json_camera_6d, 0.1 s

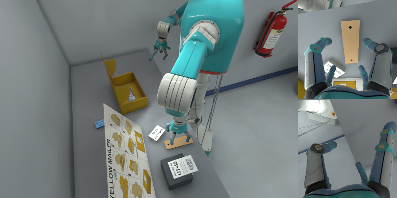R 77 -310 1268, -5 56 83, -67 -63 39, 69, tips 0 -42 123, 94 0 110, 0 41 123, -93 0 111. L 148 185 929, 6 66 75, 82 40 -41, 97, tips 0 55 123, 56 0 124, 0 -55 123, -55 0 123. Base. Camera 891, -6 -66 -75
{"right": {"position": [0.077, -0.310, 1.268], "rotation": [-0.742, 0.531, -0.408, -0.668, -0.634, 0.391], "gripper": 0.069, "thumb": [0.000, -0.042, 0.123], "index": [0.094, 0.000, 0.110], "middle": [0.000, 0.041, 0.123], "ring": [-0.093, 0.000, 0.111]}, "left": {"position": [0.148, 0.185, 0.929], "rotation": [0.571, -0.642, 0.512, 0.819, 0.398, -0.414], "gripper": 0.097, "thumb": [0.000, 0.055, 0.123], "index": [0.056, 0.000, 0.124], "middle": [0.000, -0.055, 0.123], "ring": [-0.055, 0.000, 0.123]}, "base": [0.000, 0.000, 0.000]}

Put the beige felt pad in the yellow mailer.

{"right": {"position": [0.077, -0.310, 1.268], "rotation": [-0.742, 0.531, -0.408, -0.668, -0.634, 0.390], "gripper": 0.069, "thumb": [0.000, -0.042, 0.123], "index": [0.097, 0.000, 0.108], "middle": [0.000, 0.041, 0.123], "ring": [-0.096, 0.000, 0.108]}, "left": {"position": [0.159, 0.192, 0.926], "rotation": [0.505, -0.671, 0.543, 0.861, 0.346, -0.372], "gripper": 0.097, "thumb": [0.000, 0.056, 0.123], "index": [0.056, 0.000, 0.123], "middle": [0.000, -0.055, 0.123], "ring": [-0.056, 0.000, 0.123]}, "base": [0.000, 0.000, 0.000]}
